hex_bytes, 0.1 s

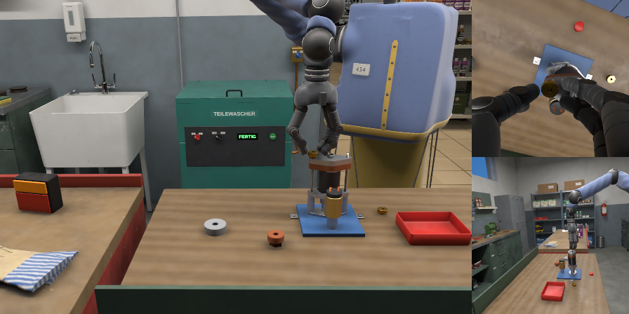R 200 367 1073, 0 100 -1, 97 0 22, 29, tips 0 -27 176, 15 25 178, -15 25 178. Base. Camera 578, -1 34 94, 100 2 0

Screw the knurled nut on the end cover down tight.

8037FB80680180B59ACE4800800800800800800800800800800800800
